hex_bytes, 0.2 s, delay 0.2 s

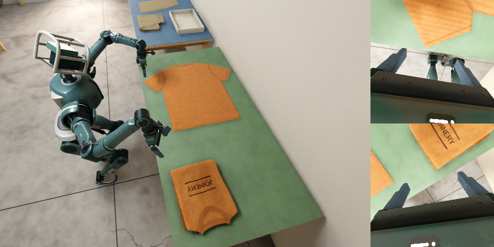R -78 856 517, 35 94 -3, -9 0 -100, 110. L -279 1023 1269, 0 100 -6, 22 -6 -97, 110. Base. Camera 1943, 3 80 60, 100 -3 0

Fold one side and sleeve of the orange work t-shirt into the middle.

80080080080080080000080C7F37FE8288167E7000800800800
